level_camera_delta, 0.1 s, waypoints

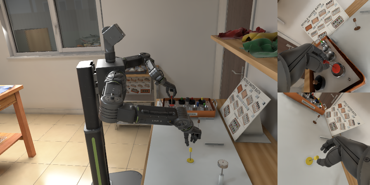R 215 589 860, 0 100 0, 75 0 66, 28, tips 12 19 105, 20 59 105, 5 59 105, -9 33 56, -18 33 50. L 206 562 1395, 10 99 -2, -98 10 14, 7, tips 13 -28 104, 20 -47 106, 5 -47 105, -8 -35 48, -18 -35 43. Base. Camera 709, -2 35 94, 100 6 0

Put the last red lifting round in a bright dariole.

R502534498499500499489t500506500i500495500m500495500r500501499l501500499 L500550500500500498493t500492498i499504499m500504498r500501501l500500500 B500500500
